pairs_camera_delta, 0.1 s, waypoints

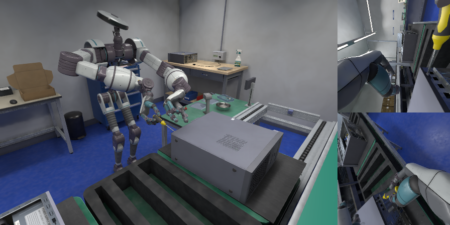R -70 29 1058, 67 47 -57, -55 84 6, 14, tips 21 40 153, 34 73 154, 8 75 154. L 54 30 872, 38 76 -53, 77 6 64, 24, tips 21 -27 153, 22 -89 155, 9 -54 93. Base. Camera 1496, -1 -91 -41

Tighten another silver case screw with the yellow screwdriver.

R: position x=+1 y=+1 z=-2 rotation rx=+1.6 ry=+0.7 rz=-1.6 grip=-13 thumb thumb_x=+1 thumb_y=+19 thumb_z=-6 index index_x=-2 index_y=-10 index_z=-4 middle middle_x=+0 middle_y=-8 middle_z=-3 | L: position x=+0 y=+0 z=+0 grip=-1 thumb thumb_x=+0 thumb_y=+0 thumb_z=+0 index index_x=+0 index_y=+0 index_z=+0 middle middle_x=+0 middle_y=+0 middle_z=+0 | base forward=+0 left=+0 turn_left=+0.0
